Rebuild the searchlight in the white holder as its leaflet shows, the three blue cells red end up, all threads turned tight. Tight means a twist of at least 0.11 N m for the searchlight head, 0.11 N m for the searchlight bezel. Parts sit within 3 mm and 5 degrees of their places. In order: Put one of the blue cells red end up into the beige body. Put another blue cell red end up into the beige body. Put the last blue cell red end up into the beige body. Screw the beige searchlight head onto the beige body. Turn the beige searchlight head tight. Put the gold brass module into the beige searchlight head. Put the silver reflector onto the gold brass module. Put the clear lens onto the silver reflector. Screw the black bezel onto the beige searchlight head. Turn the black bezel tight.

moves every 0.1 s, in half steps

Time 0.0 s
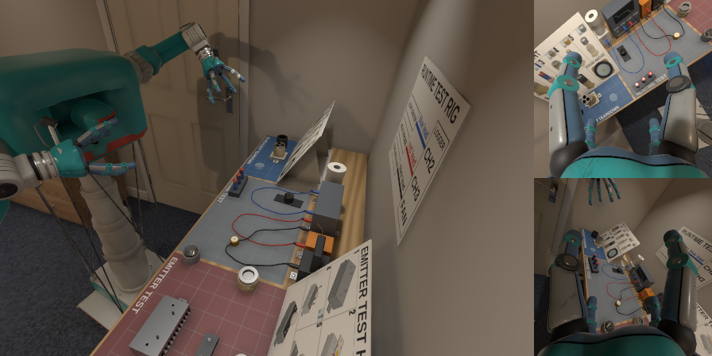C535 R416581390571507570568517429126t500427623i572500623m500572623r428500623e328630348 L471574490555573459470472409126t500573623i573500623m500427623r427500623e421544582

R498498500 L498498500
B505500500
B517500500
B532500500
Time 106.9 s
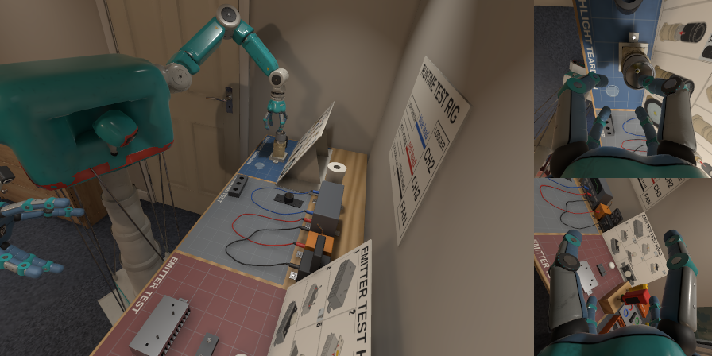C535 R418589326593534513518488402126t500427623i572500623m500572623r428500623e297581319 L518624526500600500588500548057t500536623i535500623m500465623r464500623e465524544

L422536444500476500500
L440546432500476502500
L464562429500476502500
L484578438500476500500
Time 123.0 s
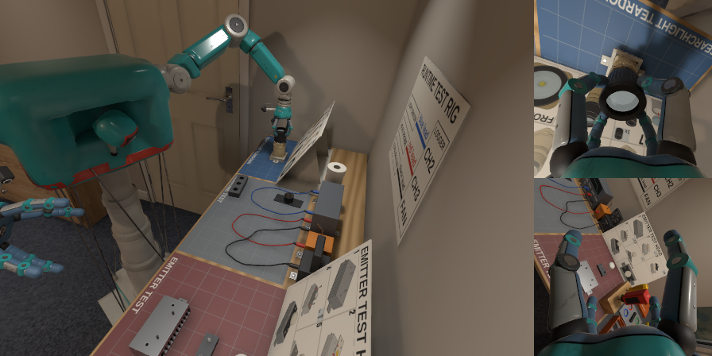C535 R418589326593534513518488402126t500427623i572500623m500572623r428500623e297581319 L529630529500600500427500568053t500534623i534500623m500468623r468500622e473533543

L500502500500588500500
L500502500500606500500
L500502500498608500500
L498502500498610500500i480499494m499519494r518499494
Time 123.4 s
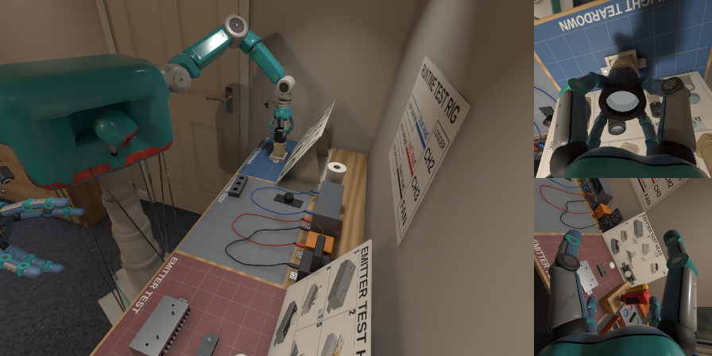C535 R418589326593534513518488402126t500427623i572500623m500572623r428500623e297581319 L528631529500600500488500599053t500534622i534500623m500467623r468500622e473533543

L498502500500610498500i480499494m499519494r518499494
L498502500500608498500i480499494m499519494r518499494
L498502502498608500500i480499494m499519494r518499494
L498502502498608500500i480499494m499519494r518499494
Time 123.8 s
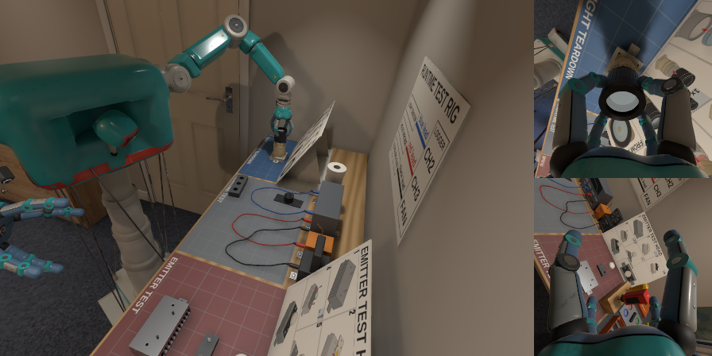C535 R418589326593534513518488402126t500427623i572500623m500572623r428500623e297581319 L528631529501600500555500584053t500534622i534500623m500467623r468500622e473533544

L498502502498610500500i480499494m499519494r518499494
L498500502500610500500i480498494m499519494r518499494
L500502502500608500500i480498494m499519494r519498494
L500502502498608500500i480498494r519498493
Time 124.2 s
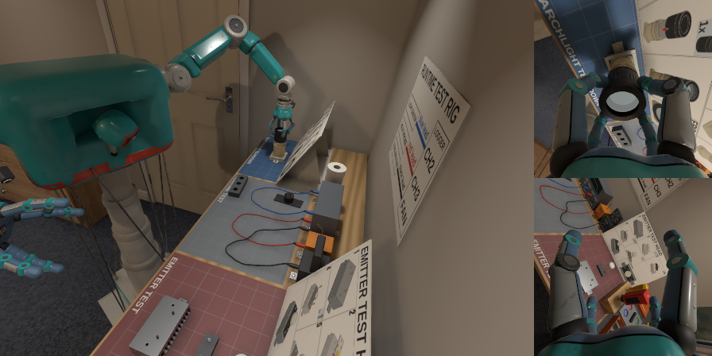C535 R418589326593534513518488402126t500427623i572500623m500572623r428500623e297581319 L528631529500600501600500509053t500534622i534500623m500467623r468500622e473534544

L500500502498608500500i480498494r519498493
L500502504498608500500i480498494r519498493
L500502502498608500500i480498494r519498493
L500500502498608500500i481498495m499519494r519498494
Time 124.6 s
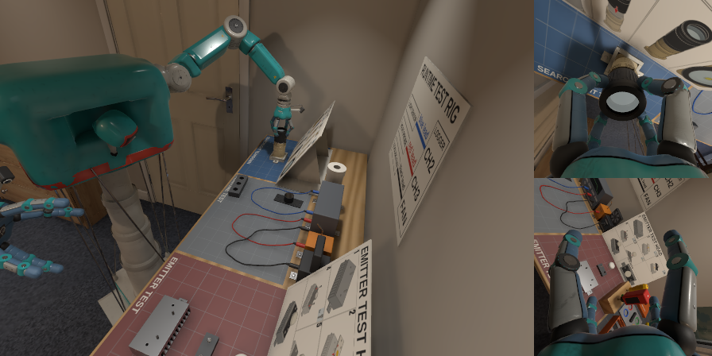C535 R418589326593534513518488402126t500427623i572500623m500572623r428500623e297581319 L528631529500600501576500435053t500534622i534500623m500467623r468500622e472534545

L500502502498608500500i481498495m499519494r519498494
L500502504498608500500i481498494m499519493r519498493
L502500502498608500500i481498494m499519493r519498493
L502500502498608500500i481498495m499519494r519498493
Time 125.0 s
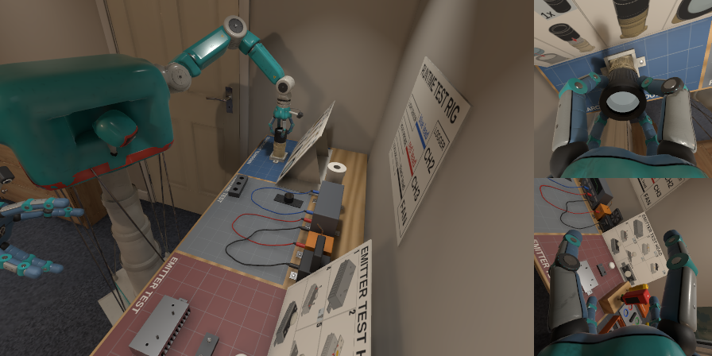C535 R418589326593534513518488402126t500427623i572500623m500572623r428500623e297581319 L528631530500600500507500400053t500534622i534500623m500467623r467500623e472534545

L502502502498608500500i481498495m499519494r519498493
L502500502498608500500i481498495m499519494r519498493
L502500502498608500500i481498495m499519494r519498493
L502502502498608500500i481498494m499519494r519498493
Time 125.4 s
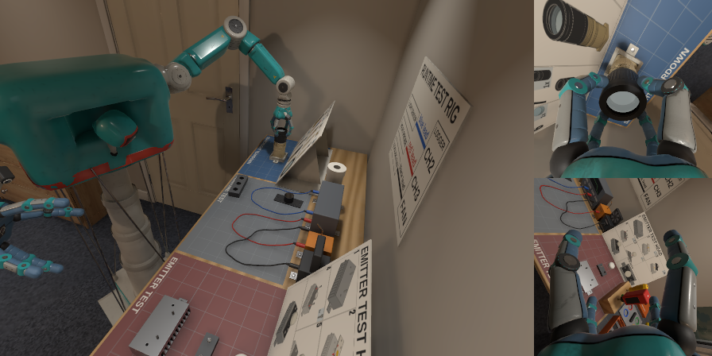C535 R418589327593534513518488402126t500427623i572500623m500572623r428500623e297581319 L528631530501600500433500425053t500534622i534500623m500468623r468500622e472535545

L502502500500608500500t500489497i485498496m499514496r515498495
L502502500500608500500t500496499i495499499m500505499r505499499
L502502500498600500500t500501500i501500500m500499500r499500500
L500500500498562500500t500502500i502500500m500498500r498500500
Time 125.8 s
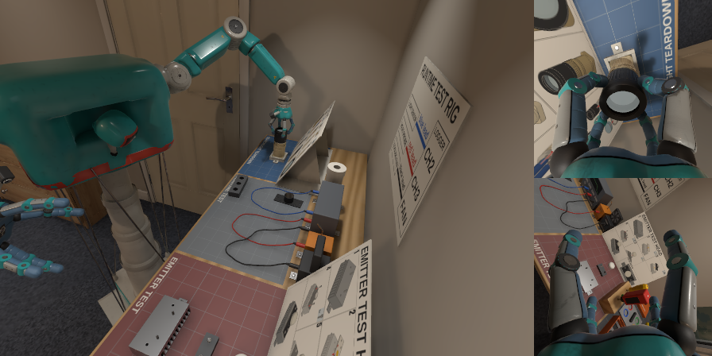C535 R418589327593534513518488402126t500427623i572500623m500572623r428500623e297581319 L528631530501600500400501494055t500535623i535500623m500467623r467500622e472535546

L500500500500522500500t500503500i503500500m500497500r497500500
Lm500497500
Li502500500r498500500
L500498502500492500500
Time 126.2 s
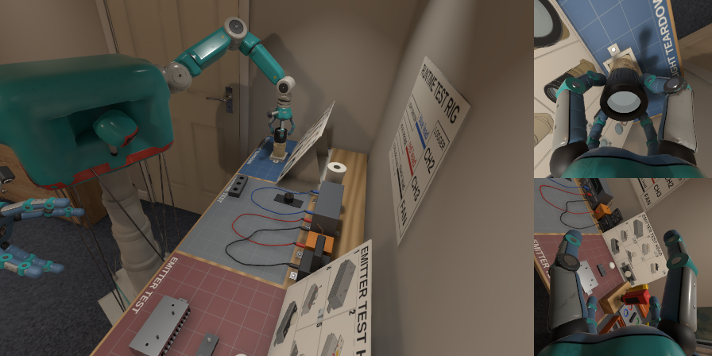C535 R418589327593534513518488402126t500427623i572500623m500572623r428500623e297581319 L529631530501600500400501504061t500538623i538500623m500464623r464500622e472535546

L498498502500456502500
L498498500502416502500
L498498500502396500500i501500500m500498500r498500500
L498498500502390500500e498502504
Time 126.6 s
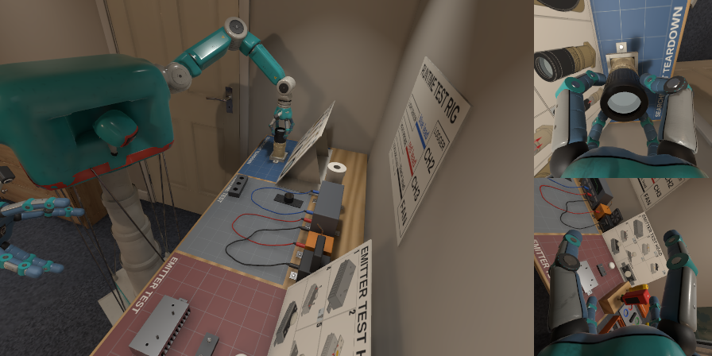C535 R418589327593534513518488402126t500427623i572500623m500572623r428500623e297581319 L529631530500600500407500463061t500538623i538500623m500463623r463500622e473535545

L498496500500390500500m500498500
L500498498500392500500t500501500
L498498502502392500500
L498498500502392500500t500501501r499500501
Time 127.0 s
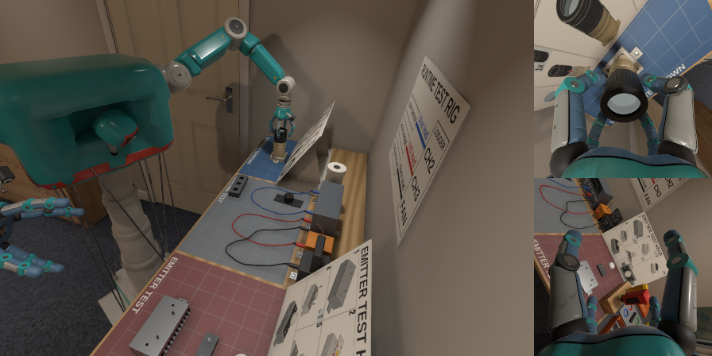C535 R418589327593534513518488402126t500427623i572500623m500572623r428500623e297581319 L528631530500600500463500407063t500539623i539500623m500462623r462500622e472535546

L500498500500390500500
L500498500500390500500
L500498502502390500500
L500498502502392500500
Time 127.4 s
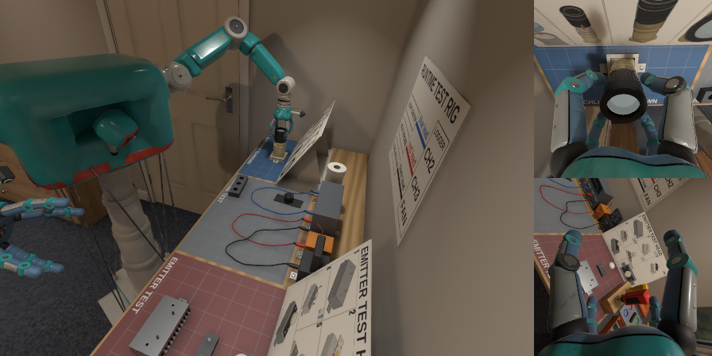C535 R418589327593534513518488402126t500427623i572500623m500572623r428500623e297581319 L528631530500600500551500414064t500540623i539500623m500462623r461500623e473535545

L498498500500392500500
L498496500500390500500
L498498502500390502500
L500498500502392502500
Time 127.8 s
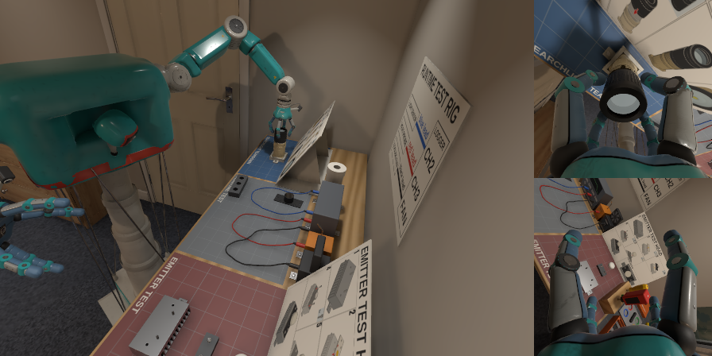C535 R418589327593534513518488402126t500427623i572500623m500572623r428500623e297581319 L528631530500600500597500477064t500539623i539500623m500462623r461500623e473534545

L500498500502392500500
L500498500502392500500
L498498500500392500500
L498498500500390500500
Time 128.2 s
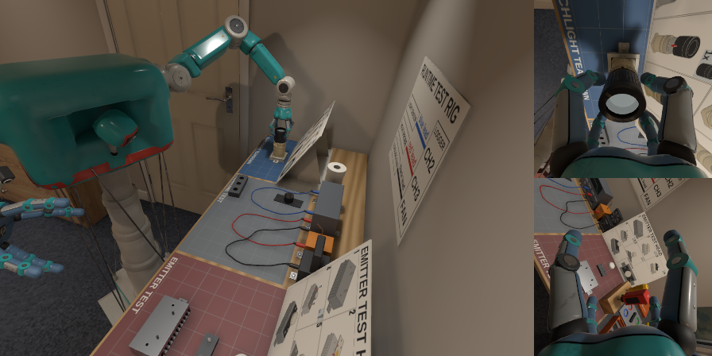C535 R418589327593534513518488402126t500427623i572500623m500572623r428500623e297581319 L528631529500600500584500554064t500539623i539500623m500462623r461500623e473534544

L500498502502390502500
L500498502502392502500
L500498500500392500500
L498498500500392500500e498500502
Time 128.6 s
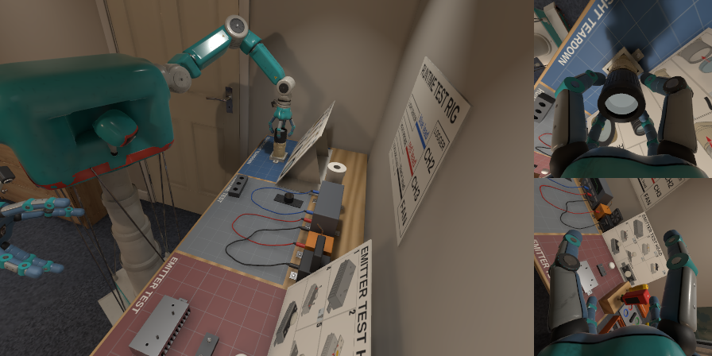C535 R418589327593534513518488402126t500427623i572500623m500572623r428500623e297581319 L528631530500600500529500596064t500539623i539500623m500462623r461500623e473533543

L498498500502392500500
L500498500502390500500t500495500i496500501m500504501r504500500
L500498502500390502500r505500500
L500496500500398500500t500494500i495500500m500505500r505500500
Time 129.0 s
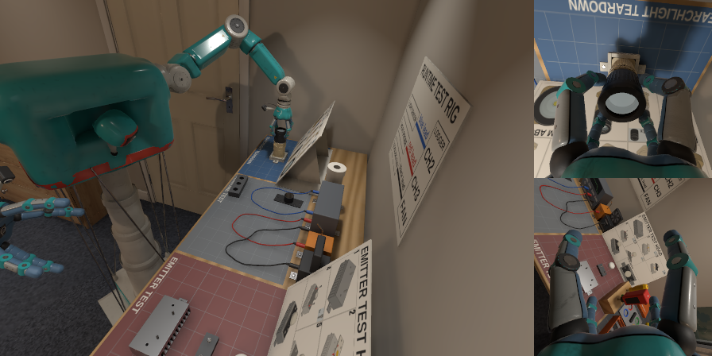C535 R418589327593534513518488402126t500427623i572500623m500572623r428500623e297581319 L528631530500600500442500581059t500536624i537500624m500464623r463500623e473533543

L498498502500436500500t500495500i494500500m500505500r506500500
L500496500500476500500t500497499i495500499m500504499r504500499
Lt500492498i488500497m500512497r511500497
Lt500487495i481500493m500519493r518500494
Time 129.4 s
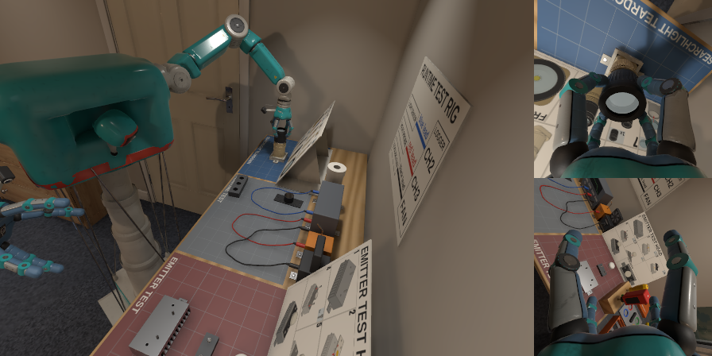C535 R418589327593534513518488402126t500427623i572500623m500572623r428500623e297581319 L528631530500600500421500561054t500534623i535500624m500466623r467500623e473533543

L500498502500508500500t500485495i479500493m500521493r519500494
L500498502500546500500r518500494
L500496500500586498500
L500496500498606498500
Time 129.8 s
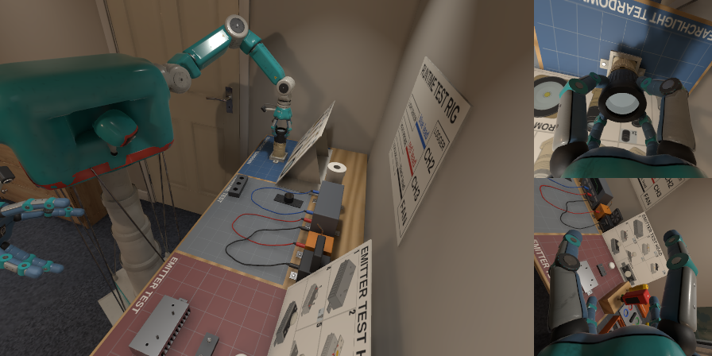C535 R418589327593534513518488402126t500427623i572500623m500572623r428500623e297581319 L528632530500600500437500578052t500533623i534500623m500467623r468500623e473533543

L500496500498608500500
L500496500500608500500
L500496500500610498500
L498496500498610500500
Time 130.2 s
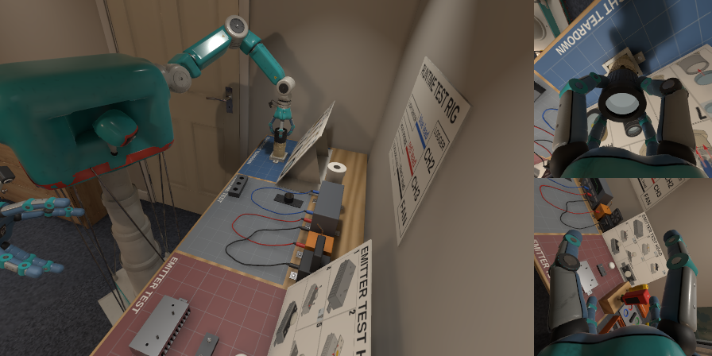C535 R418589327593534513518488402126t500427623i572500623m500572623r428500623e297581319 L528632529500600500522500597052t500533623i534500623m500467623r468500623e473534544

L498496500498608500500
L500496500498608500500
L500496500498610498500
L498496500498610498500
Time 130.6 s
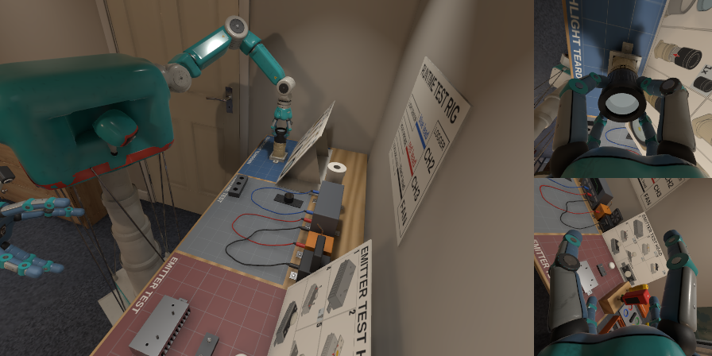C535 R418589327593534513518488402126t500427623i572500623m500572623r428500623e297581319 L528632529500600500580500560052t500533623i534500623m500467623r468500623e473534544

L498496500500610500500
L500496500500608500500
L500496500498610500500
L500496502498610500500
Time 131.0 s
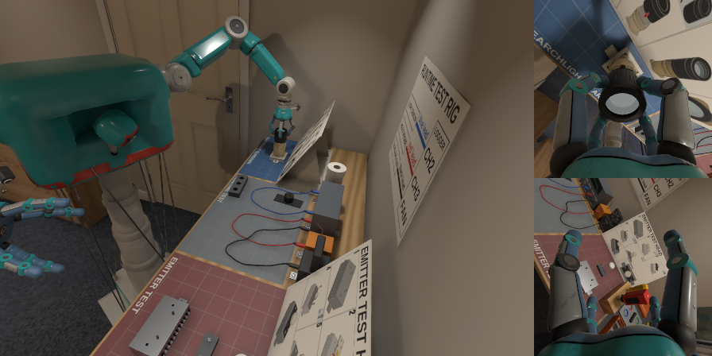C535 R418589327593534513518488402126t500427623i572500623m500572623r428500623e297581319 L528632529500600500596500473052t500533623i534500623m500467623r468500623e473534545

L498496502498608500500
L498496500498610500500
L500496500498610500500
L500496500498610500500
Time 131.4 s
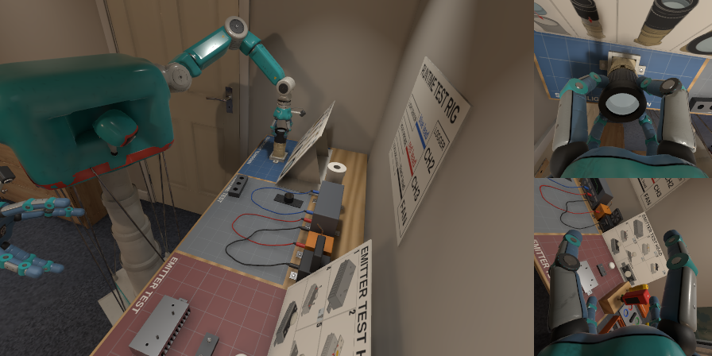C535 R418589327593534513518488402126t500427623i572500623m500572623r428500623e297581319 L528632529500600500546500411052t500533623i534500623m500467623r468500623e473535545

L500496502498608498500
L500496500498608498500
L498496500500610500500
L500496500500610500500
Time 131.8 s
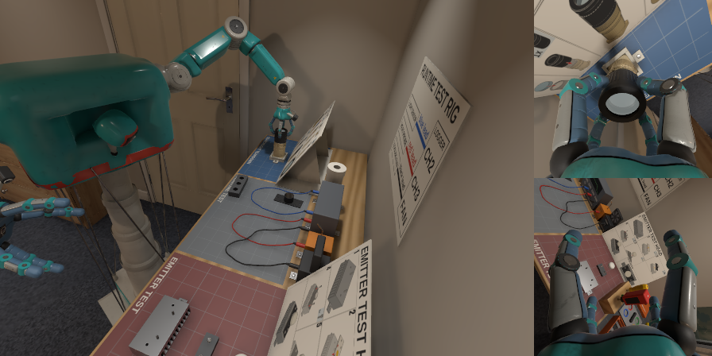C535 R418589327593534513518488402126t500427623i572500623m500572623r428500623e297581319 L528632529500600500468500405052t500533623i534500623m500467623r468500623e473535545

L500496502498610500500
L500496502498608500500
L500496500500608500500t500490497i485500496m500515496r514500496
L500496500500610500500t500496499i495500499m500505499r505500499e496506506
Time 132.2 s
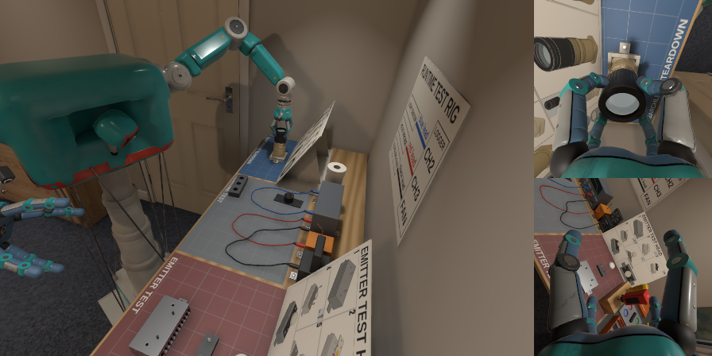C535 R418589327593534513518488402126t500427623i572500623m500572623r428500623e297581319 L528632530500600500410500457052t500533623i534500623m500467623r468500623e473535545

L500496500498602500500t500501500i501500500m500499500r499500500
L500496500498564500500t500502500i502500500m500498500r498500500
L498498500500524500500t500503500i503500500m500497500r497500500
Lt500504500i504500500m500496500r496500500
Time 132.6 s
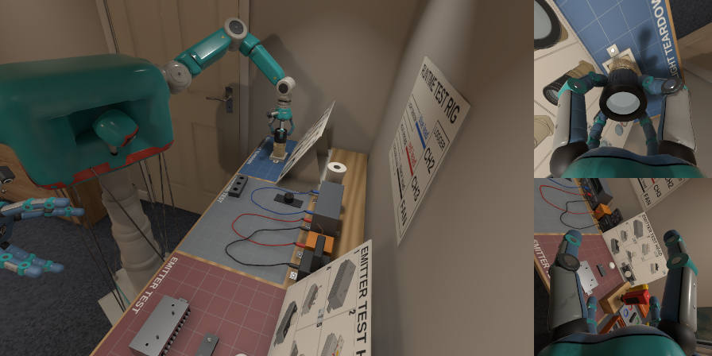C535 R418589327593534513518488402126t500427623i572500623m500572623r428500623e297581319 L528632530500600500400500505058t500536623i536500623m500465623r465500623e472536546

Li503500500
Lr497500500
L498498502500492500500
L500498502500456500500m500499500
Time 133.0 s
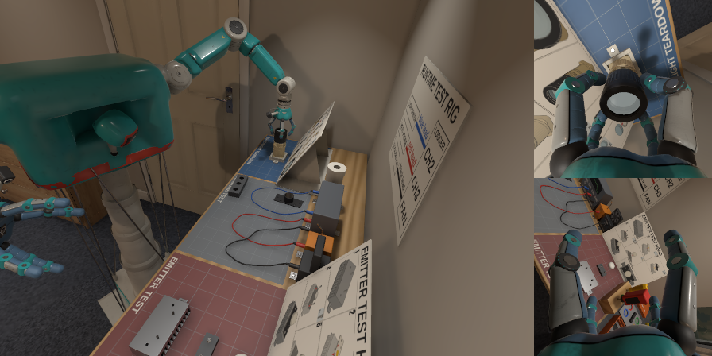C535 R418589327593534513518488402126t500427623i572500623m500572623r428500623e297581319 L528632530500600500400500503063t500539623i539500623m500462623r462500623e472536546

L500498500500416500500
L498498500502396500500
L498498500502390500500
L500496500500390500500
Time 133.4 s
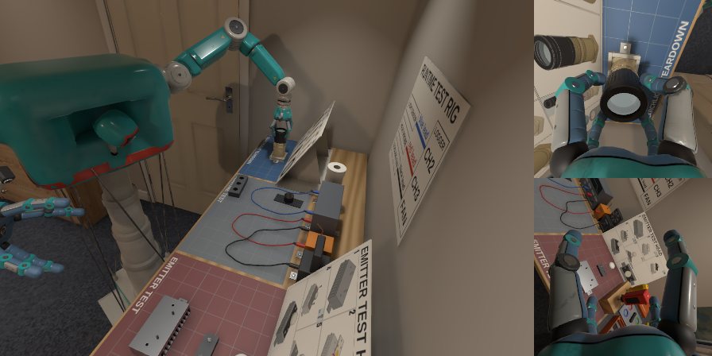C535 R418589327593534513518488402126t500427623i572500623m500572623r428500623e297581319 L528632529500600500422500438064t500539623i539500623m500461623r461500623e472535546

L500498502500392500500
L500498502500392500500
L498498500500392502500
L498496500502390502500
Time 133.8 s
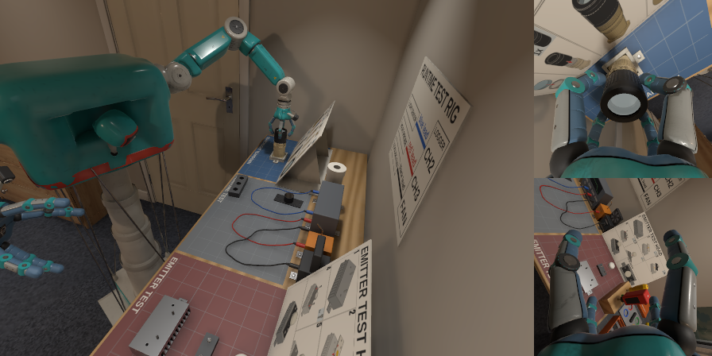C535 R418589327593534513518488402126t500427623i572500623m500572623r428500623e297581319 L528632530500600499491499400064t500539623i539500623m500461623r461500623e473535545

L498498500502390500500
L500498502502392500500
L500498502500392500500
L500498500500392500500
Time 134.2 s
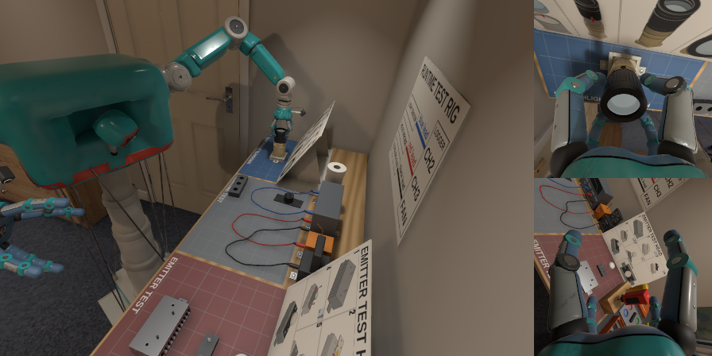C535 R418589327593534513518488402126t500427623i572500623m500572623r428500623e297581319 L528632530500600500565500424064t500539623i539500623m500461623r461500623e473535545

L498498500502390500500
L498498500502390502500
L498498500500392502500
L500498500500392500500
